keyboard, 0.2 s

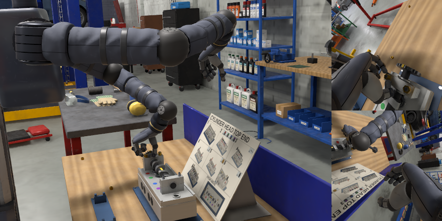R 161 218 1347, 32 92 23, -66 4 75, 44, tips 15 17 124, 21 76 126, 4 76 125, -12 77 122, -27 78 110. L -107 528 1428, 0 100 1, 95 0 -31, 9, tips 17 -29 107, 19 -63 108, 7 -44 64, -10 -42 57, -22 -41 52. Base. Camera 1452, -1 23 97, 100 5 0

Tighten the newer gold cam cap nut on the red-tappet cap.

R> x1 L> d1 s1 q20 x2 thumb 0 -1 0 index -1 0 0 middle 0 1 4 ring 0 1 3 little 0 1 4
